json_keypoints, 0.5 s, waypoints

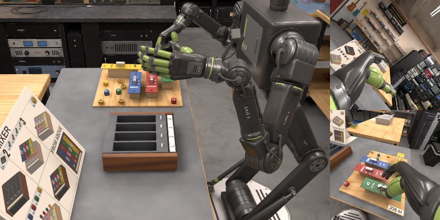R 357 -299 149, 5 51 -86, 99 -10 0, 30, tips 15 24 124, 23 69 125, 6 70 125, -10 40 66, -21 39 60. L 469 255 419, 63 -77 9, -76 -64 -13, 96, tips 15 12 123, 21 -106 124, 4 -106 125, -13 -107 122, -28 -104 102. Base. Camera 573 1098 782, -12 -82 -55, -99 14 2
{"right": {"points": [351.2, -360.5, 251.8, 332.3, -296.8, 148.8, 382.2, -301.9, 148.7], "thumb": [15.2, 24.0, 124.3], "index": [23.4, 68.6, 125.0], "middle": [6.0, 69.7, 125.0], "ring": [-9.9, 40.2, 66.2], "little": [-21.4, 38.9, 59.7]}, "left": {"points": [393.1, 347.3, 408.2, 424.5, 217.8, 411.5, 512.7, 291.6, 426.9], "thumb": [15.0, 12.0, 123.1], "index": [21.1, -105.6, 124.2], "middle": [4.0, -106.2, 125.3], "ring": [-12.6, -106.9, 121.5], "little": [-28.1, -104.4, 102.2]}, "base": [0.0, 0.0, 0.000]}

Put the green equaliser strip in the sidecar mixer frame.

{"right": {"points": [351.5, -360.4, 246.4, 332.1, -297.1, 143.2, 382.1, -302.3, 142.8], "thumb": [15.3, 23.7, 124.0], "index": [23.5, 68.0, 124.8], "middle": [6.0, 69.9, 125.0], "ring": [-9.3, 40.3, 66.2], "little": [-20.7, 38.9, 59.8]}, "left": {"points": [393.4, 347.4, 408.1, 424.8, 217.9, 411.4, 513.0, 291.6, 426.9]}}
